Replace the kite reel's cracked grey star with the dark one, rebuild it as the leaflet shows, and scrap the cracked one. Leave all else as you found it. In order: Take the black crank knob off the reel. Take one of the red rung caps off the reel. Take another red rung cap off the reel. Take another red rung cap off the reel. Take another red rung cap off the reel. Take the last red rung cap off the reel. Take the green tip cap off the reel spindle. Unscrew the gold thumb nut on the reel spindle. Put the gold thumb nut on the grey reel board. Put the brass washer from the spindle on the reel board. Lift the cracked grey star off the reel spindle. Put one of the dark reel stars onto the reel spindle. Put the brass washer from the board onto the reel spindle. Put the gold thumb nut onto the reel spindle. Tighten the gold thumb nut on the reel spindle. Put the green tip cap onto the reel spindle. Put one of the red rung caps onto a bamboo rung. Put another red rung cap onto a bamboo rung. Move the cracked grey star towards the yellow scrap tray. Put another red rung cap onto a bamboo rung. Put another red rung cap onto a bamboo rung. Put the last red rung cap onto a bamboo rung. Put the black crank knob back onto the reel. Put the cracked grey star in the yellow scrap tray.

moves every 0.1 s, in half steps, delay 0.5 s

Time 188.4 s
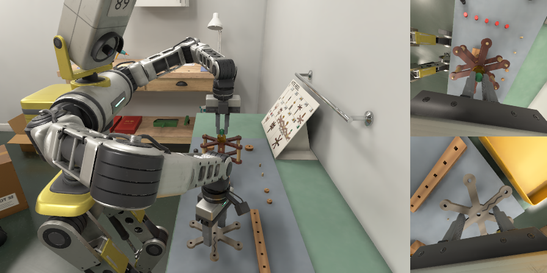C526 R508635382500600500446500416062e476547327 L516597460500600500600500497016e488537526

L501502502
L500498500
hold
hold
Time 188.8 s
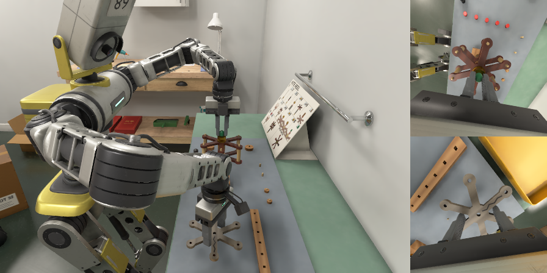C526 R508635382500600500446500416062e476547327 L516597460500600500600500497016e488537526

L500498500500500500517
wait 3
L500490500
L500474500
L502464504
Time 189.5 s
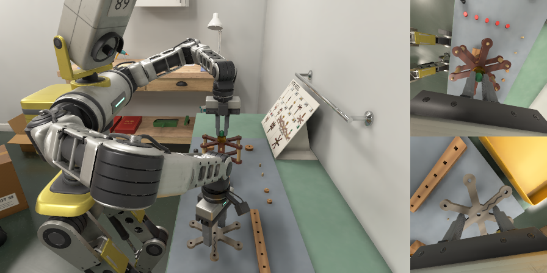C526 R508635382500600500446500416062e476547327 L516597460500600500600500497032e488537526

L505466511e491482504
L516476528
L529490546
L541498565
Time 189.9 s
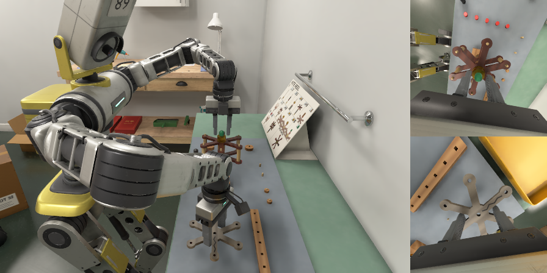C526 R508635382500600500446500416062e476547327 L516595460500600500600500497033e488536526

L549500581
L553504585e480512532
L554510587e482512527
L551522582e488518521
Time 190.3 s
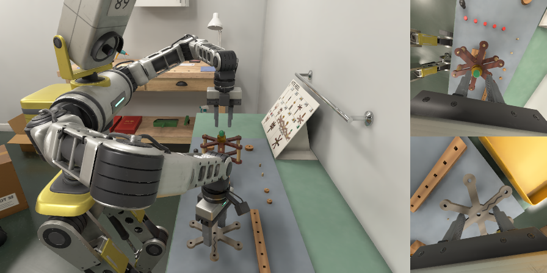C526 R508635382500600500446500416062e476547327 L519589464500600500600500497033e486535529

L545540574e495524516
L537562557
L527580540
L516592523
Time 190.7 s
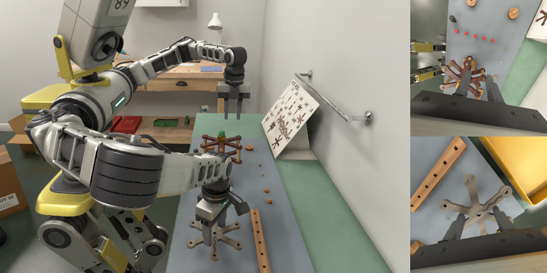C526 R508635382500600500446500416062e476547327 L529590481500600500600500497033e482538536

L505600511
L502604504e506536499
L501604502e510532493
L500598500
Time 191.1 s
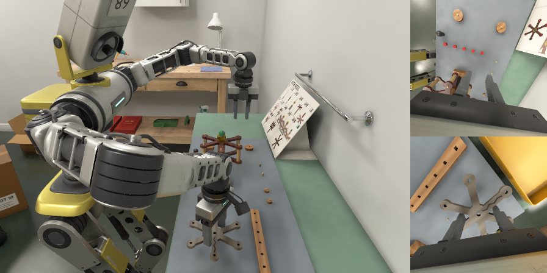C526 R508635382500600500446500416062e476547327 L538600496499600500600501497033e481545539

L500594500
L500578500
L500556500
L499532498
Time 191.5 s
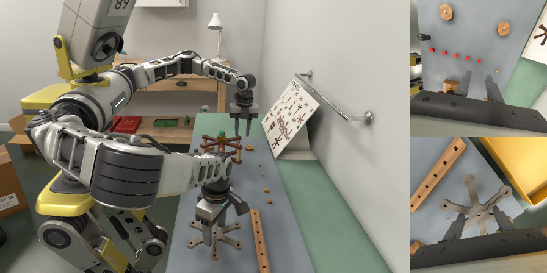C526 R508635382500600500446500416062e476547327 L540622498499600500600501497033e483553538

hold
L500502500
hold
hold
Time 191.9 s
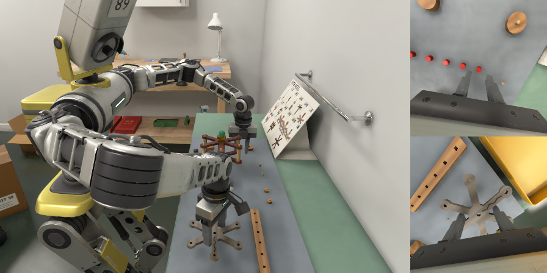C526 R508635382500600500446500416062e476548327 L540641498499600500600501497033e485561536

L500514500
L502528499
L500530500
L500520500
L500510500
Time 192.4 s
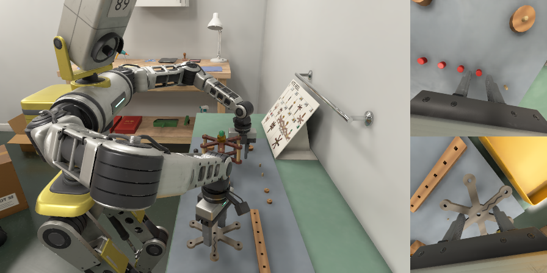C526 R508635382500600500446500416062e476548327 L540643498500600500600500497033e485561536

hold
hold
L500500500500500500467
hold
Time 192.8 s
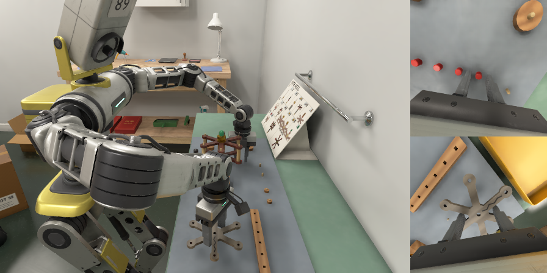C526 R508635382500600500446500416062e476548327 L540648498500600500600500497033e486564535

hold
hold
L500498500
L500484500
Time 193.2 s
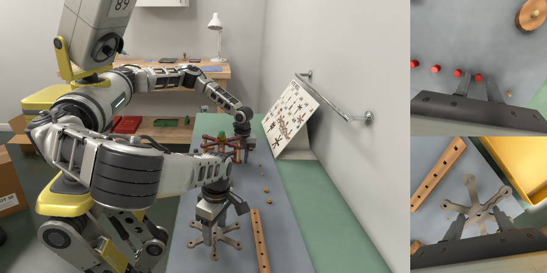C526 R508635382500600500446500416062e476548327 L540649498500600500600500497033e486564535

L500464500e496476506
L499438498
L500420500
L500408500
L500402500
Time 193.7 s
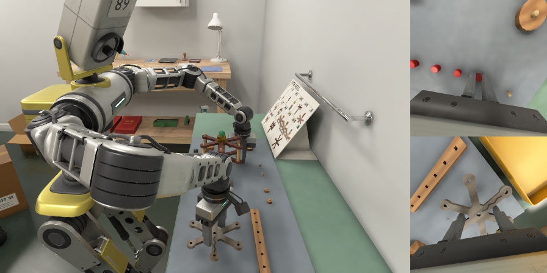C526 R508635382500600500446500416062e476548327 L540649498500600500600500497014e486564535

L499400498e490456507
L499400494e494454501
L497406479e497458495
L493414463
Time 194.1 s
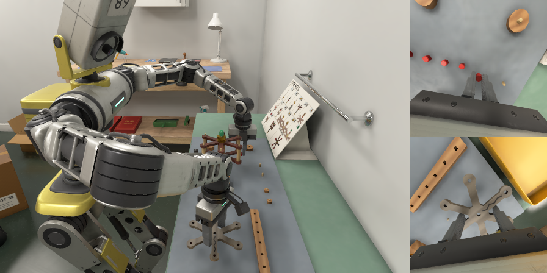C526 R508635382500600500446500416062e476547327 L540634498500600500600500497014e484556538

L489430445
L487446428
L484468414
L482484404e528480453
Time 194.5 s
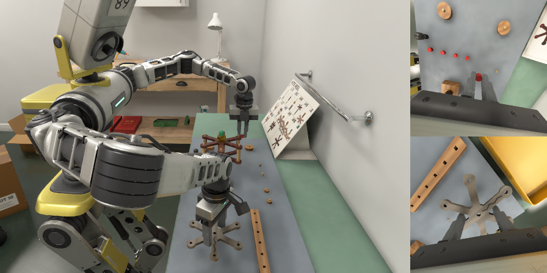C526 R508635382500600500446500416062e476547327 L540613497500600500600500497014e482547538

L480494401e529480446
L481498402
L482502409
L485502416
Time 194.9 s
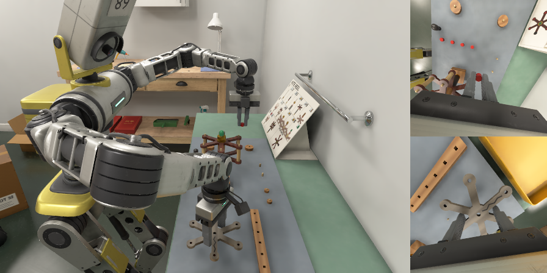C526 R508635382500600500446500416062e476547327 L537599484500600500600500497014e486542532

L488500435
L490500458
L495500480
L499500494
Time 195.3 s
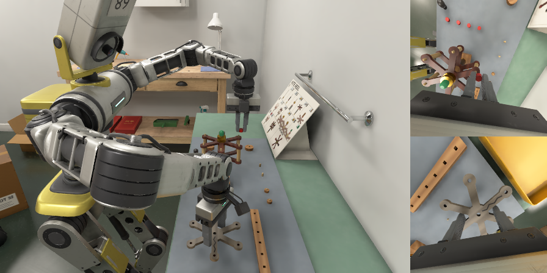C526 R508635382500600500446500416062e476547327 L533597463500600501600500497014e492539520

hold
hold
L501510502
L501520502
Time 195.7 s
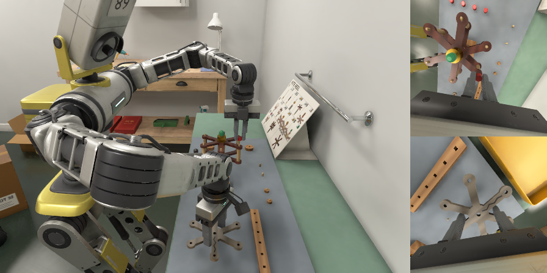C526 R508635382500600500446500416062e476547327 L531598450500600500600500497014e495539513

L501524502
L500522500
L500520500e500500500
L500518500e501500497
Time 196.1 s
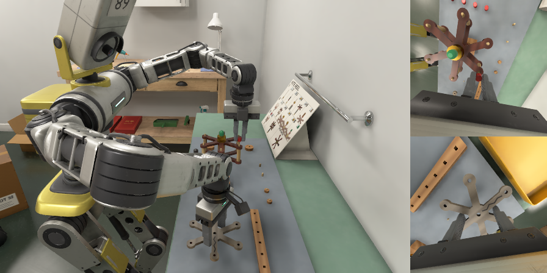C526 R508635382500600500446500416062e476547327 L531598450500600500600500497014e495539513

L500512500
hold
hold
hold
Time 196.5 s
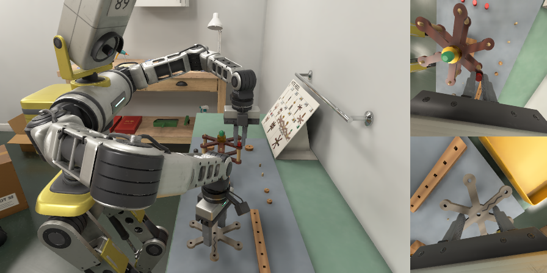C526 R508635382500600500446500416062e476547327 L531603450500600500600500497014e496541513

L498504501
L498498501
hold
L500498500500500500519
hold
L500500500
hold
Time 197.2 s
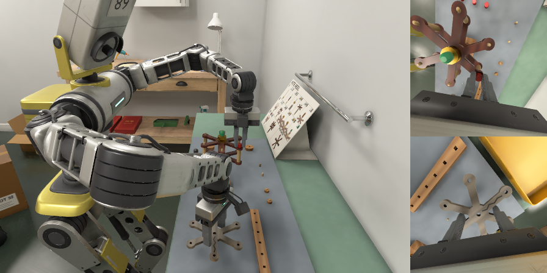C526 R508635382500600500446500416062e476547327 L531603450500600500600500497014e496541512

L500498500
L500482500
L499468503
L499468516
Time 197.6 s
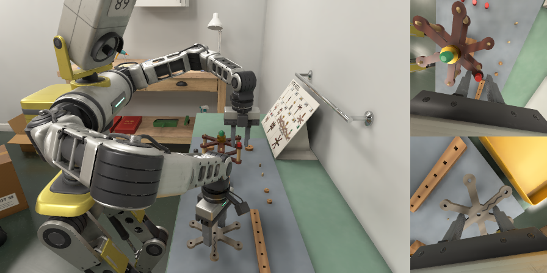C526 R508635382500600500446500416062e476547327 L531603450500600500600500497033e496541512

L499480534
L498490559
L496496582e470500566
L496498600e459498576
L495502607
